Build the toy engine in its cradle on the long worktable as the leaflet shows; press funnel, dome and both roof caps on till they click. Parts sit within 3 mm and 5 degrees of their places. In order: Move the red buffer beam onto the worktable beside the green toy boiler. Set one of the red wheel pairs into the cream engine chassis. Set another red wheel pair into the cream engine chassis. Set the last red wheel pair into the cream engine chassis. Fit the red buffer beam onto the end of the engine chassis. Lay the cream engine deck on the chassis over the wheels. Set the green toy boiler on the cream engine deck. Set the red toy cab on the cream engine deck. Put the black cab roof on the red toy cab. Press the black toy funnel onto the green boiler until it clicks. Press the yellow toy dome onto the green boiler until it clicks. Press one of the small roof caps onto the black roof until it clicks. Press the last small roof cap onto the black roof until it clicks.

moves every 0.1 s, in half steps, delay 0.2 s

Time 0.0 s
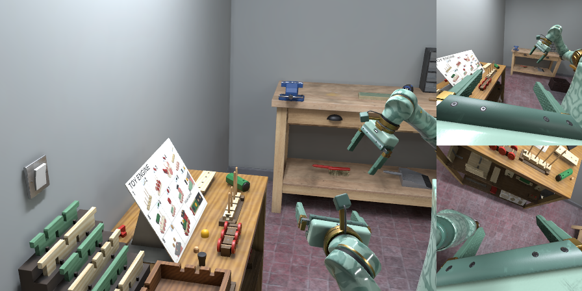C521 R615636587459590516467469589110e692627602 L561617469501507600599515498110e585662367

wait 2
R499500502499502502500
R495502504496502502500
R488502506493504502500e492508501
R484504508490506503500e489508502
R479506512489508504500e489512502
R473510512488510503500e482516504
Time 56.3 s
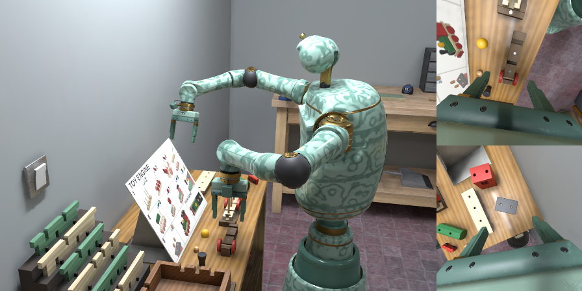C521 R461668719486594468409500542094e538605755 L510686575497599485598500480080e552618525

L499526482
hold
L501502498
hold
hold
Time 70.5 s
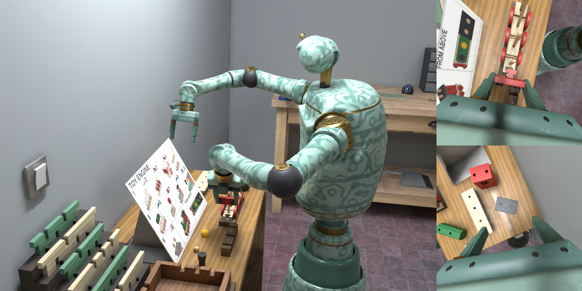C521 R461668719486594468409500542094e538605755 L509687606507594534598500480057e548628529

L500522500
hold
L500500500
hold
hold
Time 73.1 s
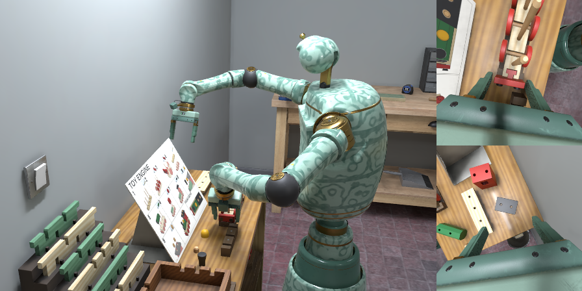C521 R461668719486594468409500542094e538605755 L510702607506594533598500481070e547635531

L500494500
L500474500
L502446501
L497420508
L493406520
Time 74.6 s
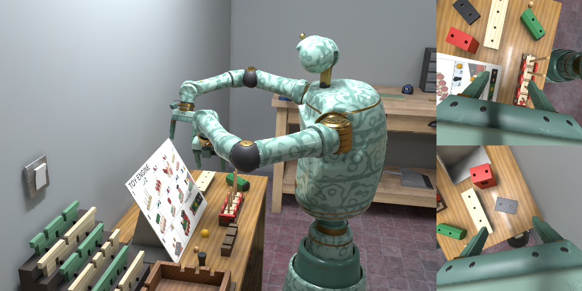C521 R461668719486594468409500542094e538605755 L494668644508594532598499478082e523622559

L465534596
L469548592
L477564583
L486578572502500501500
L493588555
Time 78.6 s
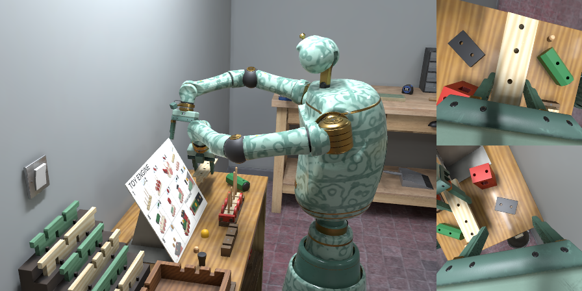C521 R461668719486594468409500542094e538605755 L487687681506594533598501478057e518631599

L547440430e504480418
L550446427498498499500
L552452424
L553456423
L556462419
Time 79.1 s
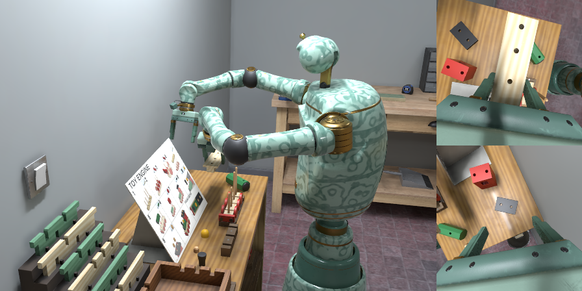C521 R461668719486594468409500542094e538605755 L499670663506594534598501479057e518623576

L557468418
L558476416500500497500
L557486418
L555500421
L547516430
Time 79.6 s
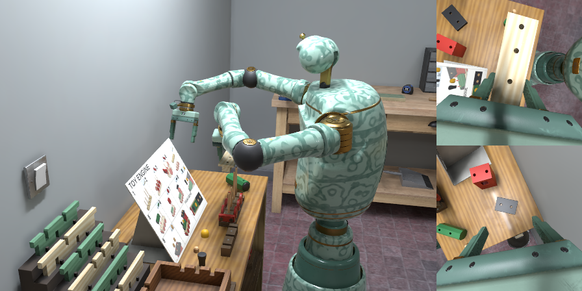C521 R461668719486594468409500542094e538605755 L514660641506594534598501479057e526619553

L532526454
L517530478
L506520492
hold
L503498500500498500500
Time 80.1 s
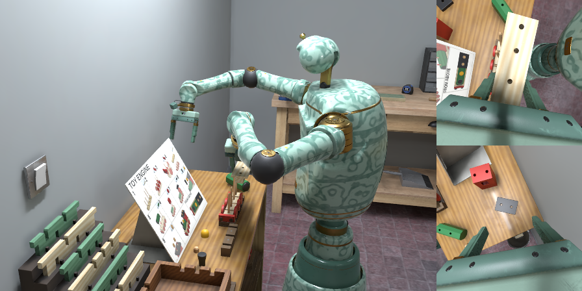C521 R461668719486594468409500542094e538605755 L524665626507594534598500479057e537621538

L503498500
hold
L497500500
L482500504
L468498509
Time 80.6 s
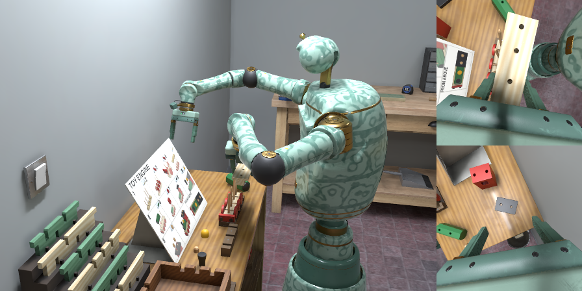C521 R461668719486594468409500542094e538605755 L524666626507594533598500480057e537622538

L463500510
L466502509500500503500
L474502508
L482504504
L490510503
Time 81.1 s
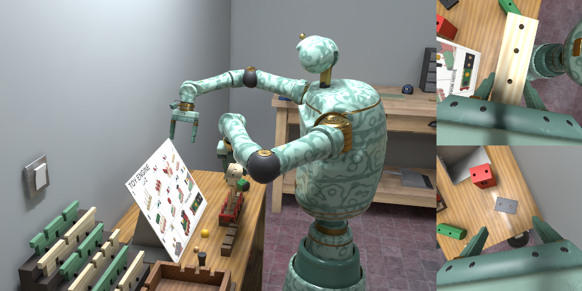C521 R461668719486594468409500542094e538605755 L516666628507594533598500480057e534622541

L497516500
L500522500
L503528500
L503534500
L501536498
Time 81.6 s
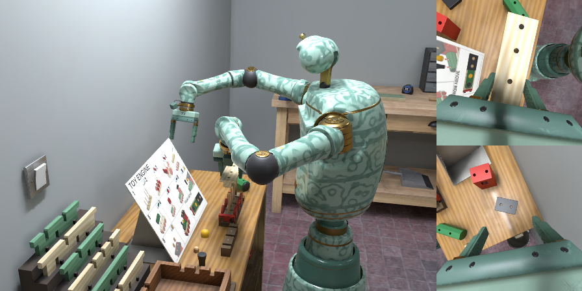C521 R461668719486594468409500542094e538605755 L513670628506594533598501480057e534624542

L500536500
L502536501
L502546501
L501558498
L501562498
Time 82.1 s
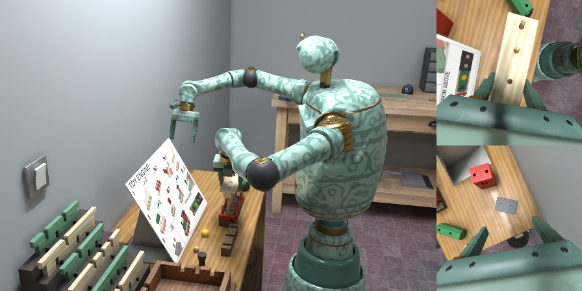C521 R461668719486594468409500542094e538605755 L513680628506594533598501480057e534629542

L500556500
L500542500
L500528500
L501512498
hold
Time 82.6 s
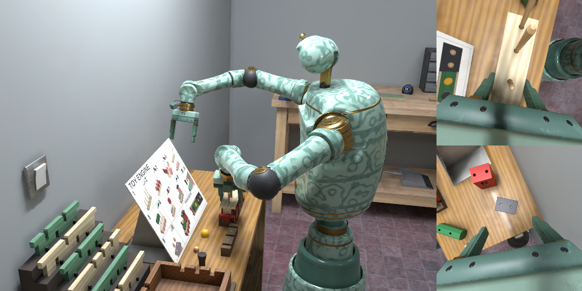C521 R461668719486594468409500542094e538605755 L514696628506594533598501480057e536636543

L500498500
hold
L502500501500500500513
hold
hold
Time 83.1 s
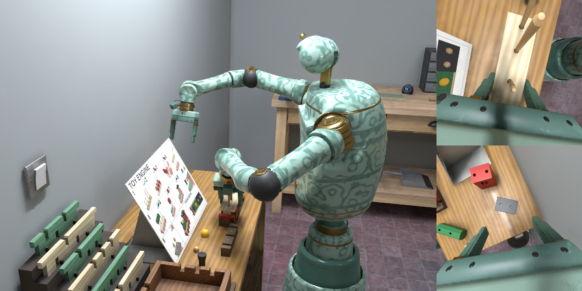C521 R461668719486594468409500542094e538605755 L514698628506594533598501480058e536637543

hold
L500494500
L500472500
L501448498
L502422501500498500500
L504404508500492500497
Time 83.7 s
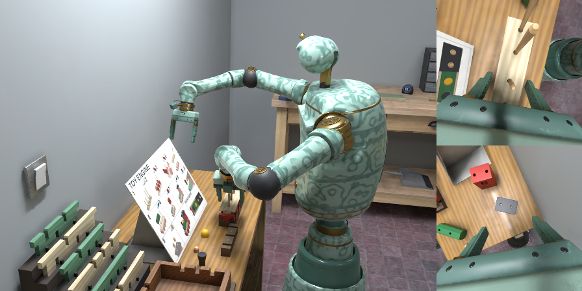C521 R461668719486594468409500542094e538605755 L514694628506594533598501480070e536636543

L510404527499482502500
L518418549497474500500
L522438567497468498500
L524458581498464499500
L525476586498464499500
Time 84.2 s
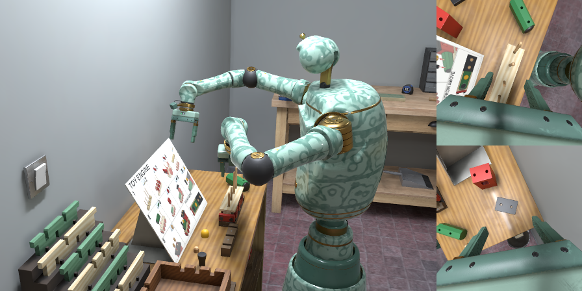C521 R461668719486594468409500542094e538605755 L516670636500594533600501496067e531626546

L527488588498464499500
L525502589498462499500
L524512591500462500500
L521526591500464500500
L518538589498464499500
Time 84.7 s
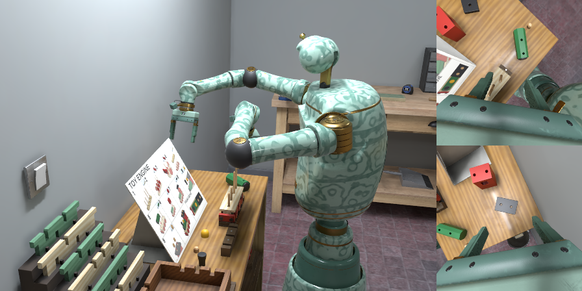C521 R461668719486594468409500542094e538605755 L523667660490595529595500531067e519624570

L513556580500466497500
L505572569501470498500
L496584549500480500500e512540551
L488586533e513538530
L487570518502498501500e510534513
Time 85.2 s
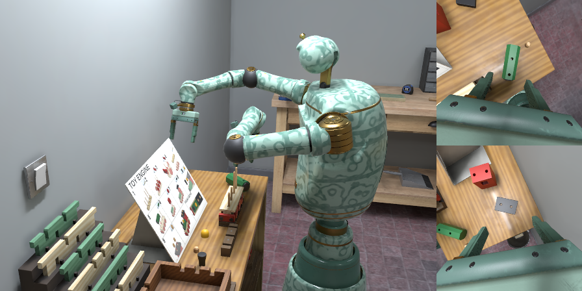C521 R461668719486594468409500542094e538605755 L526681682483596524581500558067e518631597

L491550508e506520505
L495526504
hold
hold
hold
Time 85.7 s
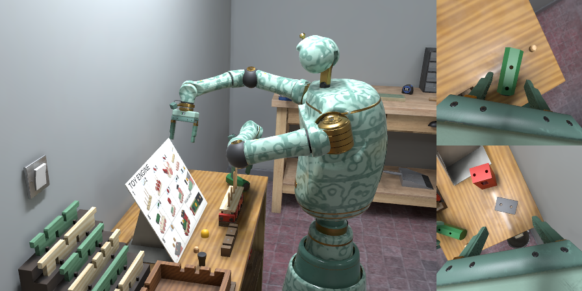C521 R461668719486594468409500542094e538605755 L524695686482596523580500560067e520637602

hold
L499520504500498500500
L497540510e506514512
L494546511500498500500e505508514
L494542508e506512512
L497532508e507516508
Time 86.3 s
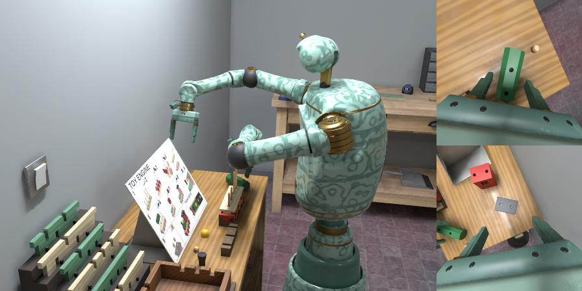C521 R461668719486594468409500542094e538605755 L523701687482596523580500560067e521639603

L496520505e504512505
L499508502
hold
L501498498500500500460
L501500498500500500460
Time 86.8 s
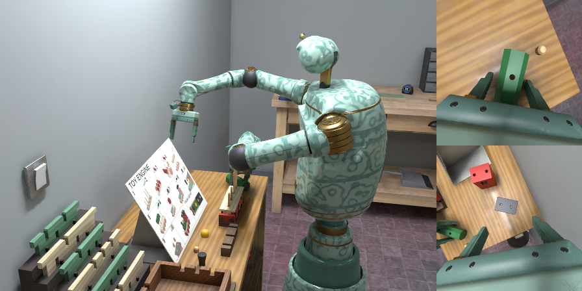C521 R461668719486594468409500542094e538605755 L522707689482596523579500561067e522642606

L500500500500500500460
L502500501500500500460
L502500501500500500490
L501500498500500500490
L501500498501500498490
hold
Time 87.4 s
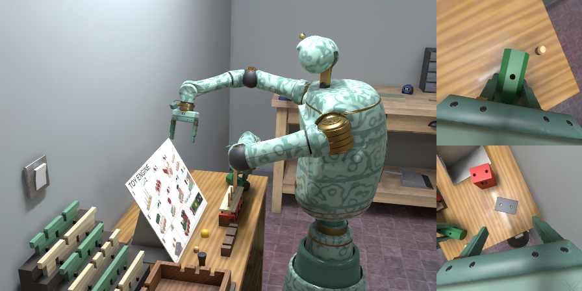C521 R461668719486594468409500542094e538605755 L522707689482596523579500561044e522642606

hold
hold
hold
L500474500
L500444500
L500416500499500502500
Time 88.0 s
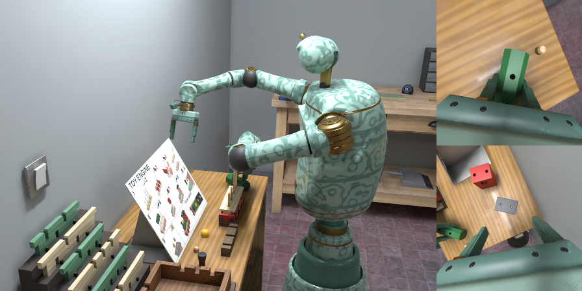C521 R461668719486594468409500542094e538605755 L522707689483596523579499561044e522642605

L501400498
L501390498500502500500
L500392493500506500500
L498398473500514500500
L496406452500522500500
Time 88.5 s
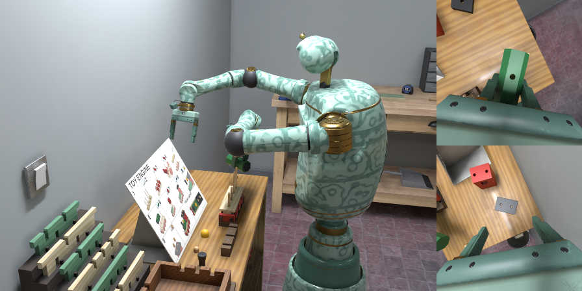C521 R461668719486594468409500542094e538605755 L522682688482596524580500560044e519628605

L492420431498528499500
L488434416498532499500
L487450408500534500500
L487462400500534500500
L488472396499536502500
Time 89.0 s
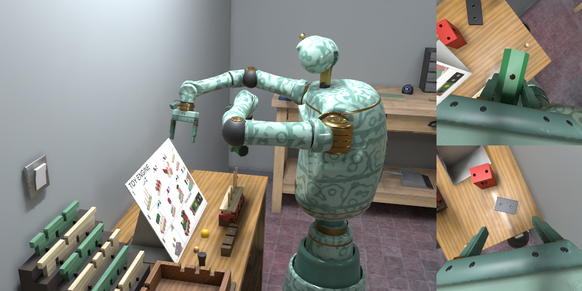C521 R461668719486594468409500542094e538605755 L519660672489596527592500539044e516613588

L488482393499536502500
L486494392498536499500
L485508394498538499500
L487528400500538500500
L490546410500534500500
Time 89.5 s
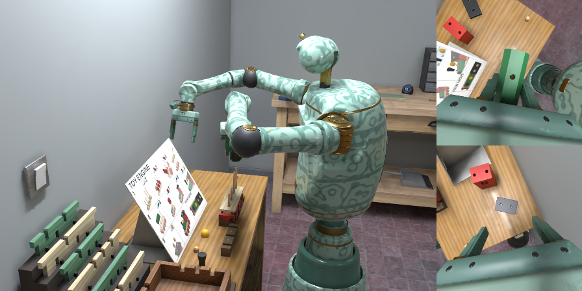C521 R461668719486594468409500542094e538605755 L516655643498596529600500507044e523610558

L492564434498528499500
L494574461497520500500
L498566483499510502500
L501548496
L501524498
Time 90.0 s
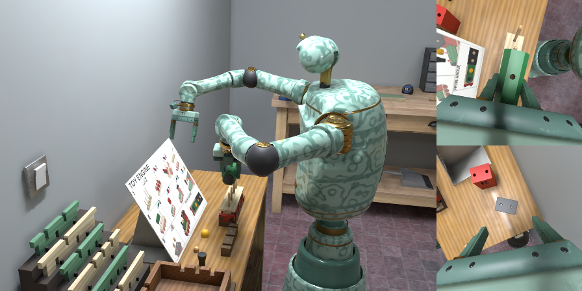C521 R461668719486594468409500542094e538605755 L513671625506596528598500480044e533617541

hold
hold
L500506500
L500514500498498499500
L502516501
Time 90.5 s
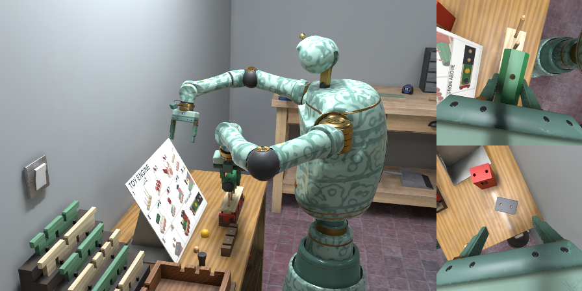C521 R461668719486594468409500542094e538605755 L513675625505596528598501480044e534620541

L502516501500500500500
L502522501
L500532500
L500542500
L501546498
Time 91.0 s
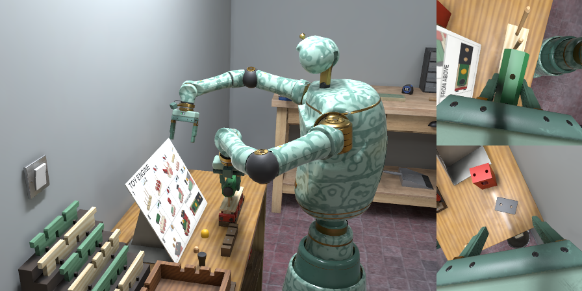C521 R461668719486594468409500542094e538605755 L513681625506596528598500481044e534622542

L501538498
L500526500
L502512501
hold
hold
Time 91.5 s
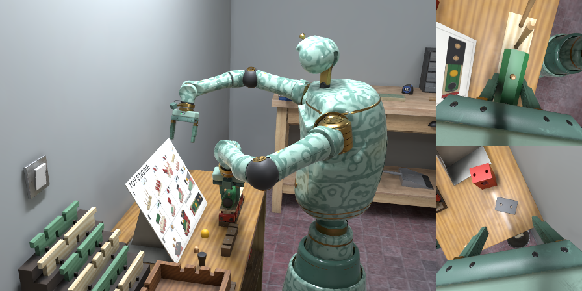C521 R461668719486594468409500542094e538605755 L513692625506596528598500480044e534628542

R501492486 L501500498500500500512
R501488466 L501496498
R499500439503500500500e484490471 L500474497500496500500
R497518418e477494458 L498448493500488500500
R499530409e474510455 L494434478500468500500
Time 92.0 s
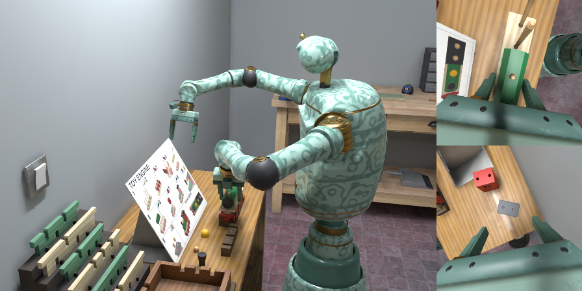C521 R461667713486594468409500542094e537604754 L513691625506596528598500481056e534628542

R499538409e475518454 L489430462498452499500
R499542409e474522448 L485444446497444500500
R499546412 L483464440497442500496
R497548418 L481478436498442499500
R497546428502500501500 L481486433498442499500
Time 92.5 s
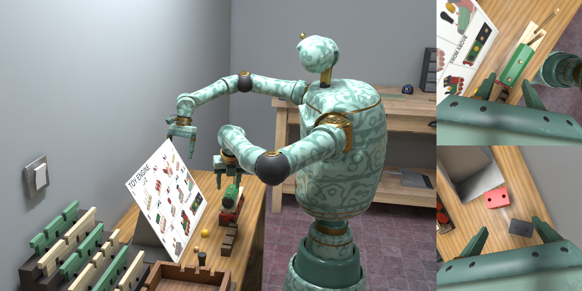C521 R460677689486594469409500542094e530607741 L510675615494596527598500520056e540621535

R498538446 L482492431497442498500
R498528466 L483498430497442498500
R498516486499500502500 L481504428498442499500
L481508428498442499500
L483512427498442499500
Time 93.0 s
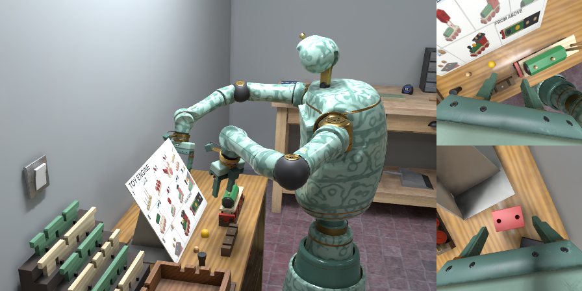C521 R459687673486594470409500542094e525614728 L504672596483597519573499569052e551619525

L481514426498442499500
L481518426497442498500
L481522428497442498500
L481526428498442499500
L483528427498442499500
